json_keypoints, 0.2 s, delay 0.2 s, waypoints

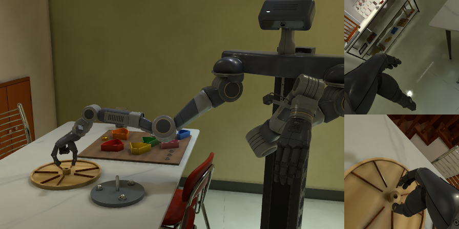R 455 -749 58, 0 0 -100, 53 -85 0, 44, tips 15 17 125, 24 76 125, 6 77 126, -10 41 66, -21 39 59. L 494 144 243, 0 0 -100, -100 -1 0, 96, tips 15 12 123, 21 -106 124, 4 -106 125, -12 -107 122, -28 -104 102. Base. Camera 1435 371 627, -82 -51 -25, -53 85 1
{"right": {"points": [454.9, -748.8, 177.7, 437.9, -721.3, 57.7, 471.8, -776.1, 57.7], "thumb": [15.1, 17.0, 124.6], "index": [23.7, 76.2, 125.2], "middle": [6.1, 76.6, 125.6], "ring": [-9.5, 40.5, 65.9], "little": [-21.4, 39.4, 59.4]}, "left": {"points": [493.9, 144.0, 362.9, 435.7, 143.6, 243.0, 551.7, 144.6, 242.8], "thumb": [15.1, 12.0, 123.1], "index": [21.1, -105.7, 124.2], "middle": [4.0, -106.2, 125.3], "ring": [-12.5, -106.9, 121.5], "little": [-28.1, -104.4, 102.2]}, "base": [0.0, 0.0, 0.000]}

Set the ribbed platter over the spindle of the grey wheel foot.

{"right": {"points": [452.2, -746.2, 161.6, 436.2, -720.7, 41.1, 470.7, -775.0, 42.2], "thumb": [14.8, 16.8, 124.6], "middle": [6.1, 76.7, 125.6], "ring": [-9.5, 40.6, 65.6], "little": [-21.3, 39.4, 59.5]}, "left": {"points": [493.8, 143.9, 363.0, 435.6, 143.9, 243.1, 551.6, 143.9, 242.9]}, "base": [0.3, -0.7, 0.001]}
